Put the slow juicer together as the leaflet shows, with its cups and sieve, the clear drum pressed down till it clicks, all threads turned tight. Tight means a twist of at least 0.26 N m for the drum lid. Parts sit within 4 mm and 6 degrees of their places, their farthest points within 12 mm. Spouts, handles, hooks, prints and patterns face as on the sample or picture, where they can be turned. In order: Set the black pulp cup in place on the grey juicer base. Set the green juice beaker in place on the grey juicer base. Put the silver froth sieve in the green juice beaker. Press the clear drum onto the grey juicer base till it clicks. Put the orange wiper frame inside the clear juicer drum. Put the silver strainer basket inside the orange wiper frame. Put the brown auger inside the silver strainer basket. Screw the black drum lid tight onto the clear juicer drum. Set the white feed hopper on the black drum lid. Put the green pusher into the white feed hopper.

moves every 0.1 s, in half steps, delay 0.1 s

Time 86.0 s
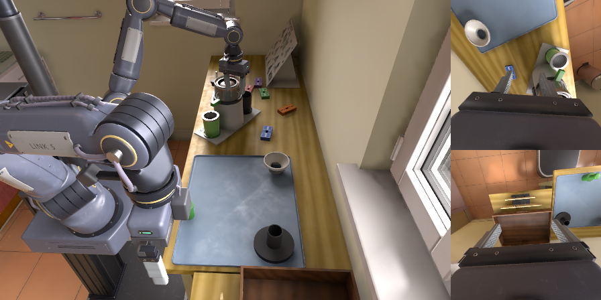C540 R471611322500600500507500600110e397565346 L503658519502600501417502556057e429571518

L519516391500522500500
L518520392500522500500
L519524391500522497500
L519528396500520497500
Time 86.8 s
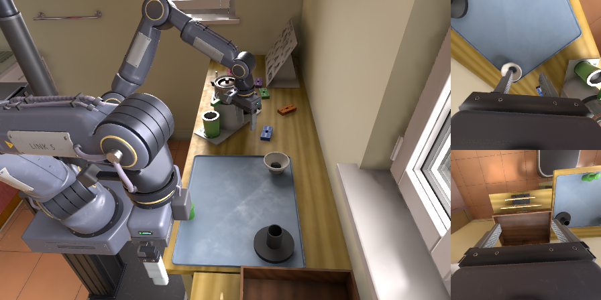C540 R471611322500600500507500600110e397565346 L512669474505600501438502579057e448576505

L519536396502522499500e559534455
L519538396500522497500
L519536399500522497500
L517536398502522499500
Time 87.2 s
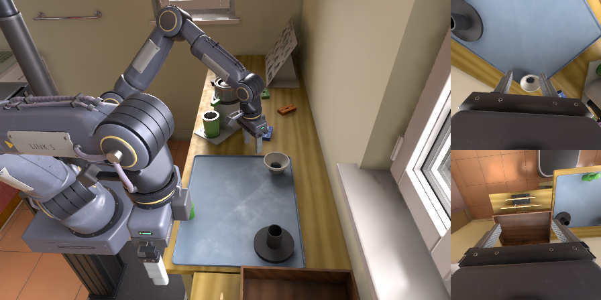C540 R471611322500600500507500600110e397565346 L516677452506600501452502588057e460583494

L517536401502520499500
L516538399500520497500
L517538398500520497500
L519538399500520497500e534558426
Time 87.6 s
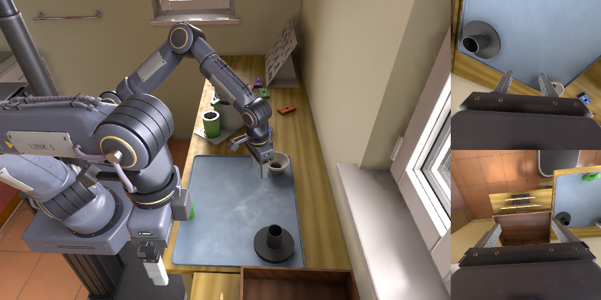C540 R471611322500600500507500600110e397565346 L520685430507600501465501594057e468593478

L519540399500518497500e530564424
L517540401500518497500e524568421
L517538403500518497500
L516540409502516499500
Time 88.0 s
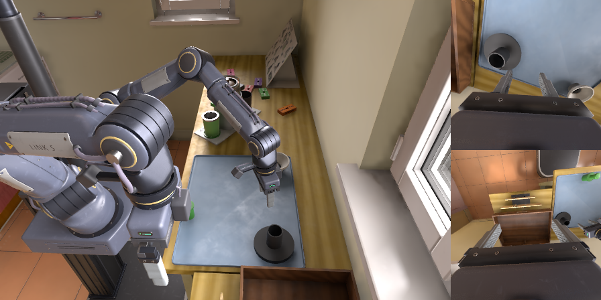C540 R471611322500600501507500600110e397565346 L524693409508600501478501598057e473607462

L512536426502512499500
L508530448
L505516475
L502506490
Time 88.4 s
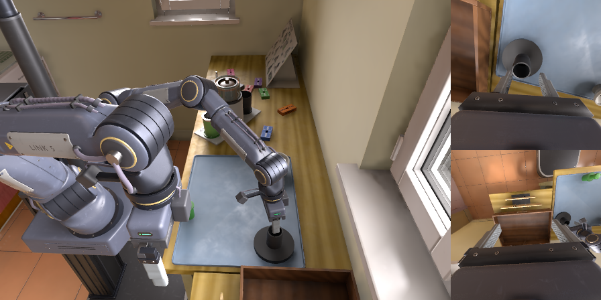C540 R471611322500600501507499600110e397565346 L527701395508600502485499599057e473618450

hold
L498498501499500498500
L497498503
hold
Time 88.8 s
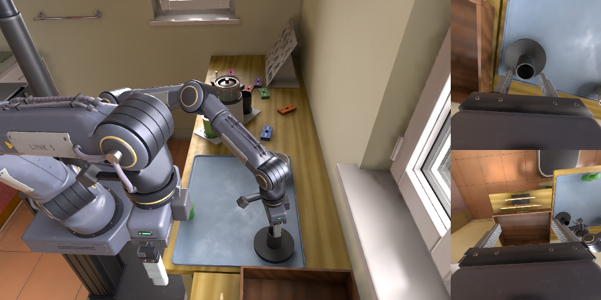C540 R471611322500600501507499600110e397565346 L527701394509600501485500599057e473618450

hold
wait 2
L498498504
L500498506
hold
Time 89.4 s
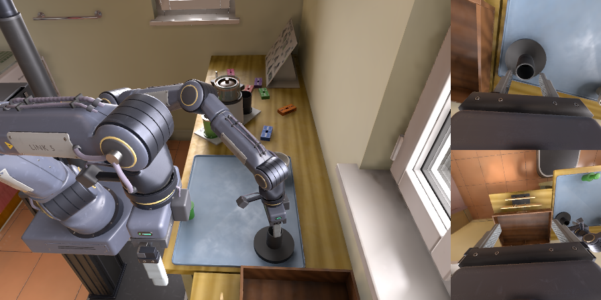C540 R471611322500600501507499600110e397565346 L527701394509600501485500599057e473618450

hold
hold
L500522500500500500505
L503546497
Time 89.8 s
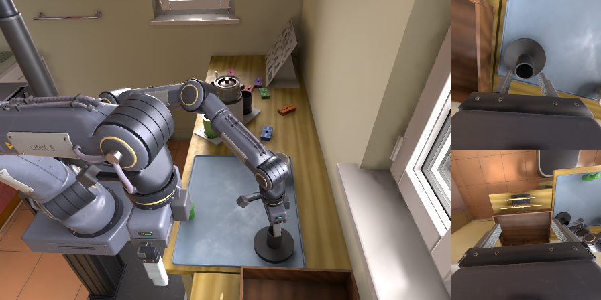C540 R471611322500600501507499600110e397565346 L527703394509600501485500599057e474619450

L504560499
L504560502
L503552503
L501542504
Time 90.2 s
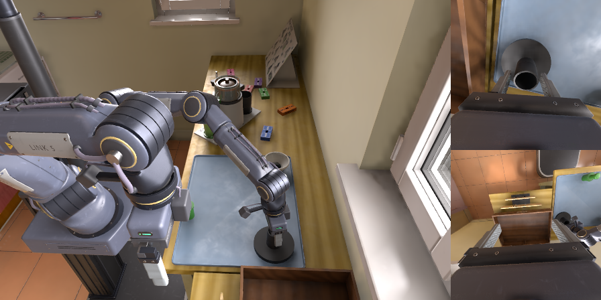C540 R471611322500600501507499600110e397565346 L528715394509600502485500599062e475627447

L500520503
hold
L498498501
hold
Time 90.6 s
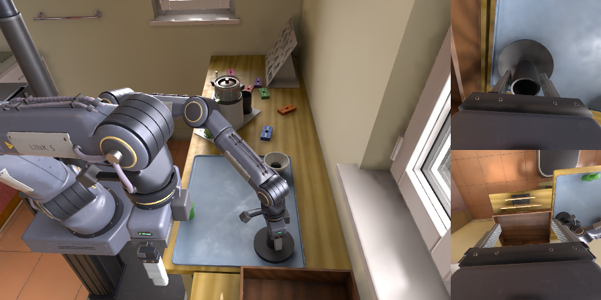C540 R471611322500600501507499600110e397565346 L529718394509600501485500599062e475629447

hold
L497498503500500500460
L497498503500500500460
L498498501500500500460
L498498501
L498498501500500500460
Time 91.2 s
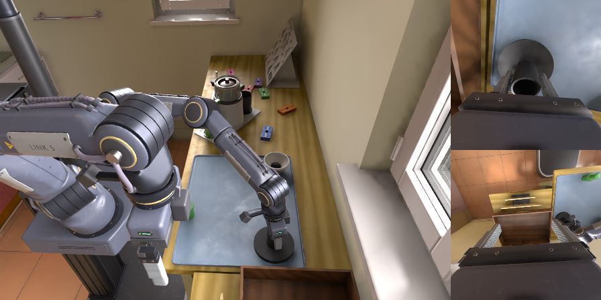C540 R471611322500600501507499600110e397565346 L529718394509600502485500599049e475629447

L497498503500500500490
L498494504500500500490
L495480515500500500490
L492462531499498498500
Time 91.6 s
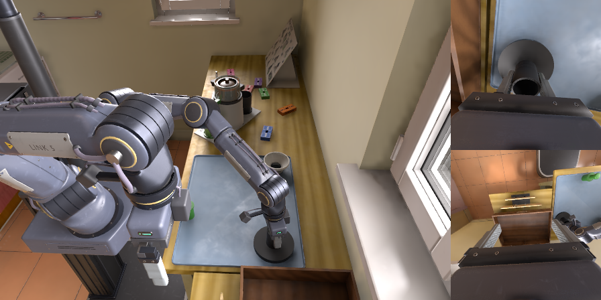C540 R471612322500600501507499600110e397565346 L528717395508600502485500599049e475628448

L487450556499488498500
L484448580500478500500e505426570
L482452595500470503500
L480454599498464501500
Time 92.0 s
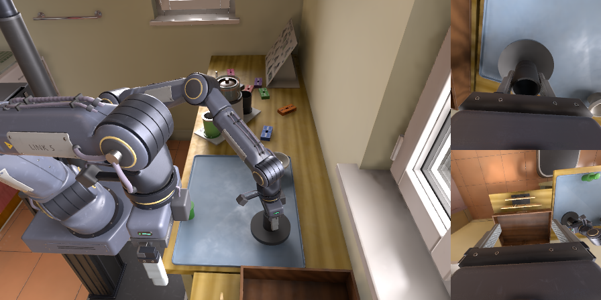C540 R471611322500600501507499600110e397565346 L526707409509600502472500596049e475612461

L478452603500460500500
L477452602501460502500
L479454598501460502500
L481456594500462500500
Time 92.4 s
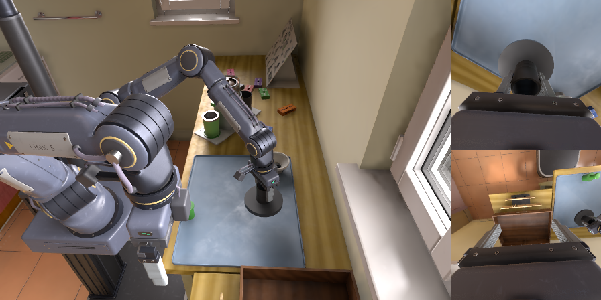C540 R471611322500600501507499600110e397565346 L522698430507600505446500584049e471597475

L481456594500462500500e472452559
L481454594500460500500e469456559
L481456588501462502500
L481456585501462502500
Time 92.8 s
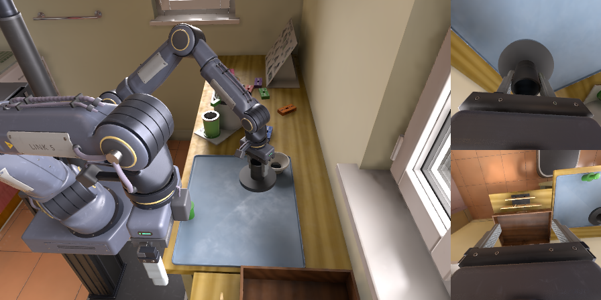C540 R471611322500600501507499600110e397565346 L518689449506600507425500566049e464587487

L481454585500462500500
L481452585500460500500
L483452584500460500500
L483452581500460500500
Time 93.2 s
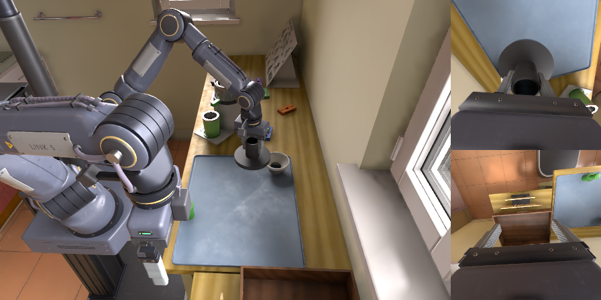C540 R471611322500600501507499600110e397565346 L515679466504600508409500542049e455579495

L482452579500462500500
L482452579500462500500
L484452580500462500500
L483450578501462502500
